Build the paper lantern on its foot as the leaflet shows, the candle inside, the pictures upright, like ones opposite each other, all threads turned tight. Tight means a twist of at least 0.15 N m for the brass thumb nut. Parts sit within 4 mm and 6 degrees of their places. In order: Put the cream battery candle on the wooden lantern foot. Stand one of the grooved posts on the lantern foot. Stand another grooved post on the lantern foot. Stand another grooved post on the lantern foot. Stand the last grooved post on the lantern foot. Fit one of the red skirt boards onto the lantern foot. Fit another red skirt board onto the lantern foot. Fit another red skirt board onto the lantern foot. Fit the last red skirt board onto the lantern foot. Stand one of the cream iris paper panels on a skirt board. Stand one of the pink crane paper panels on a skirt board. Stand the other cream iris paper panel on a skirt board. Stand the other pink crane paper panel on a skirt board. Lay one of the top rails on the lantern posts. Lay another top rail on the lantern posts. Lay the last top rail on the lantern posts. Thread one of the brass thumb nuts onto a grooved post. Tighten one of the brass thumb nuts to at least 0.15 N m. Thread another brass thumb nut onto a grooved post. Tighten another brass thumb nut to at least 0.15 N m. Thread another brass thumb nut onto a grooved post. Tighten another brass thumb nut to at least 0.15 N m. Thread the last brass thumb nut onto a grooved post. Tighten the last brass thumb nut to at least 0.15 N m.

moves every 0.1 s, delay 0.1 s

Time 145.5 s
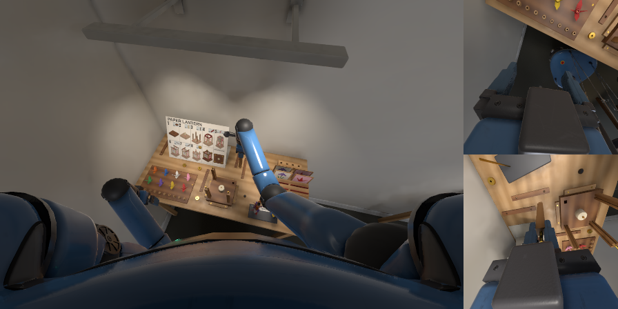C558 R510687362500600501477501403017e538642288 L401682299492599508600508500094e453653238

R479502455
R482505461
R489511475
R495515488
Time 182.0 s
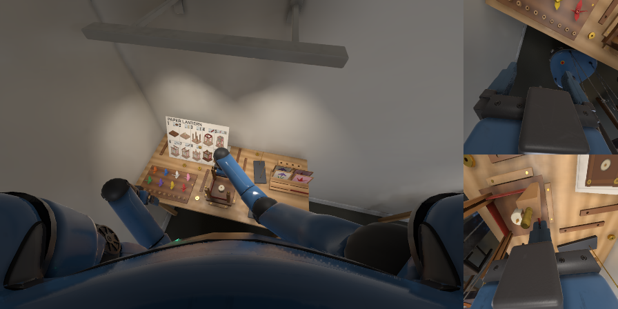C558 R488718348501600500523499597003e530643282 L401682299492599509600508500094e453653238

R500528500
R500520500
R500512500
R500508500500500500512
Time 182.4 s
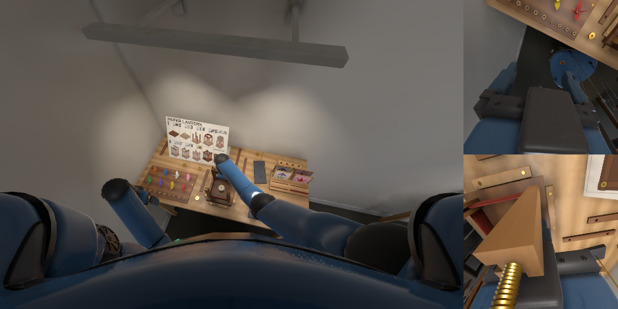C558 R488728348500600501523499597003e528641285 L401682299492599509600508500094e453653238

hold
hold
hold
hold
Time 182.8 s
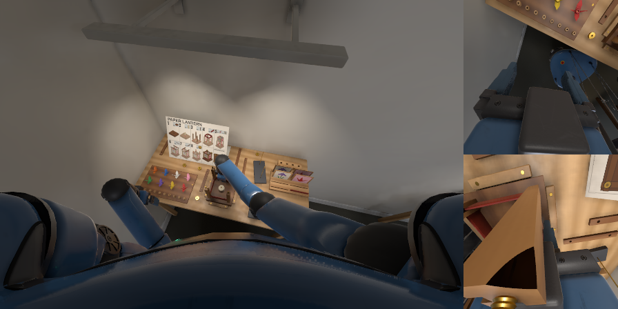C558 R488729348501600501523499597015e528641286 L401682299492599509600508500094e453653238

hold
hold
hold
R500489500
R500476500
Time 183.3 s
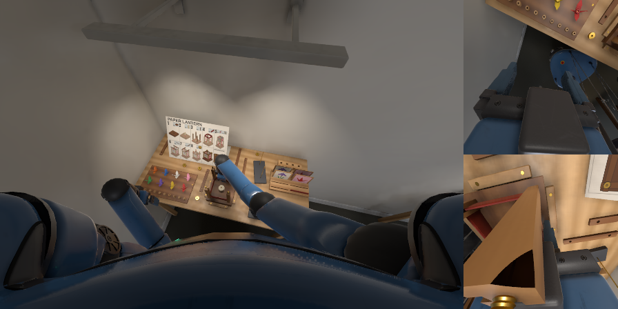C558 R488729348501600501523499597015e528641285 L401682299492599509600508500094e453653238

R500462500
R501452499
R504447499500500500500
R509446499
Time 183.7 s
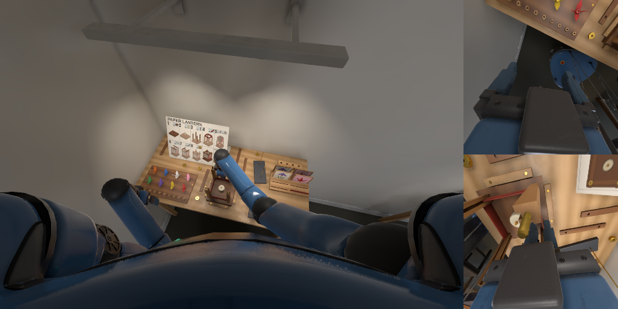C558 R488711348500600501523499597015e532644280 L401682299492599508600508500094e453653238

R514447498
R519452497
R533469495
R547488493
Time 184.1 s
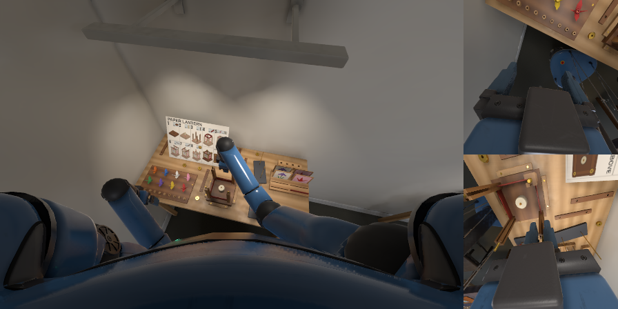C558 R495689347500600502523498597015e536646278 L401682299493599509600507500094e453653238

R553501491
R554508491
R553514492
R551518493
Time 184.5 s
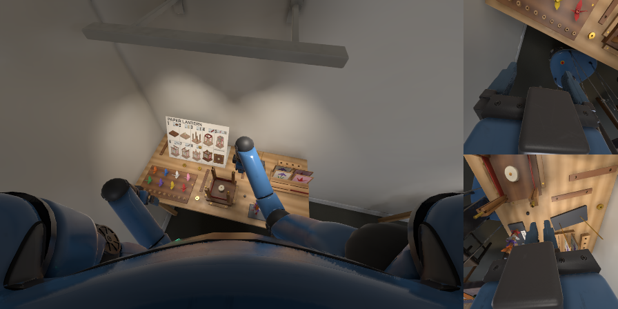C558 R518690344500600501523499597015e546651269 L401682299493599509600508500094e453653238

R550520492
R550519492
R551519492
R551519493500500500500
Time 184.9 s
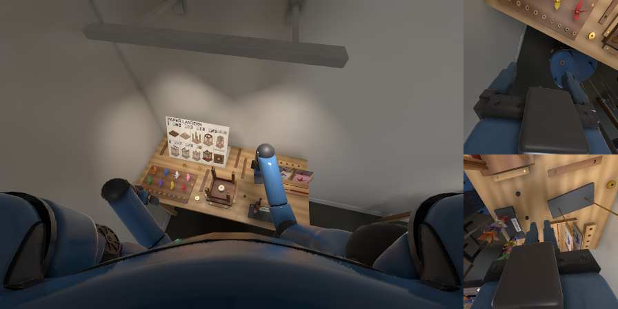C558 R541699340500600501523499597015e552653261 L401682299493599509600507500094e453653238

R551519493
R551519492
R551520492500499499500
R550520493
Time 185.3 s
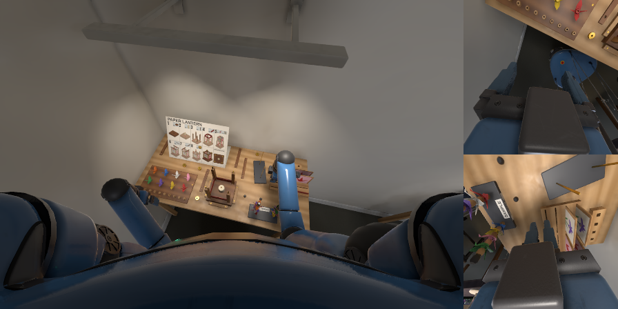C558 R563707337499600501522500597015e555653257 L401682299493599509600508500094e453653238

R551519493
R551519493
R551519492
R551519493
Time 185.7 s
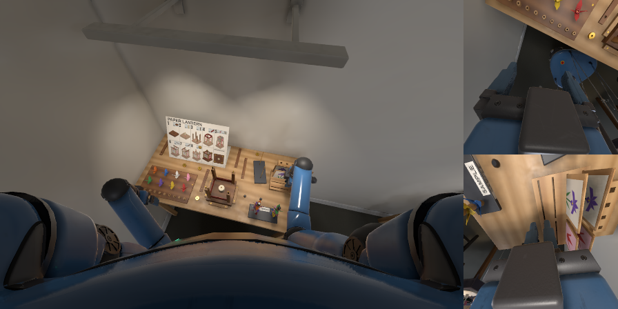C558 R585716334499600501522500598015e559653259 L401682299493599509600507500094e453653238

R547520494
R540521494
R525520497
R511517499
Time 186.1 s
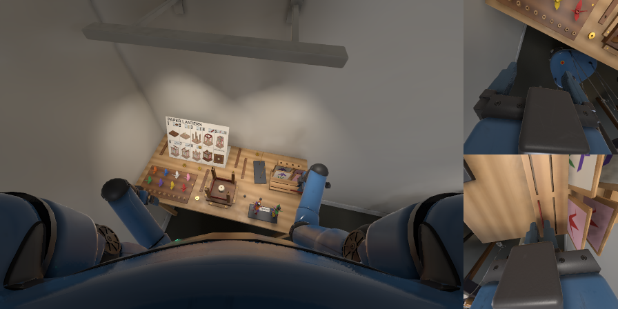C558 R604725331499600501522500598015e564652264 L401682299492599509600508500094e453653238

R503512500
R501507500
R500503500
R500502500
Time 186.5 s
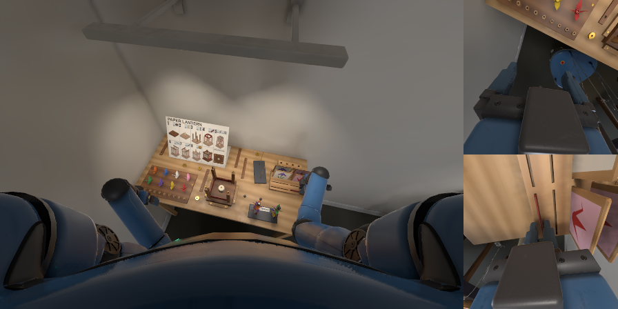C558 R606730331500600501522499598015e565651265 L401682299492599509600508500094e453653238

hold
hold
hold
R500507500499501500500
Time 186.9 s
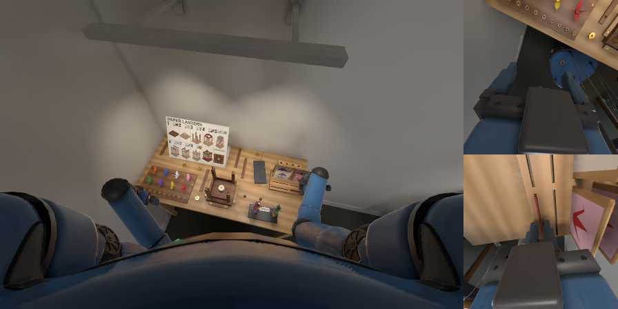C558 R606730331500600501522499598015e565651265 L401682299492599509600508500094e453653238

R500513500
R500513500
R500511500
hold
